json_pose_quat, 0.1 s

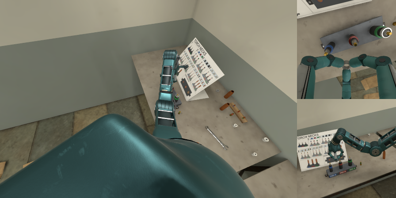R 516 348 146, -1 -1 -100, -95 -31 1, 14, tips 0 -15 136, 13 8 136, -13 8 136. Base. Camera 74 53 709, 34 40 -85, 76 -65 0
{"arm": {"position": [0.516, 0.348, 0.146], "rotation": [0.008, 0.810, -0.586, 0.000], "gripper": 0.014, "thumb": [0.000, -0.015, 0.136], "index": [0.013, 0.008, 0.136], "middle": [-0.013, 0.008, 0.136]}, "base": [0.000, 0.000, 0.000]}

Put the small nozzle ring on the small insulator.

{"arm": {"position": [0.549, 0.378, 0.138], "rotation": [0.000, 0.813, -0.583, 0.000], "gripper": 0.001, "thumb": [0.000, -0.013, 0.134], "index": [0.010, 0.006, 0.134], "middle": [-0.010, 0.006, 0.134]}}
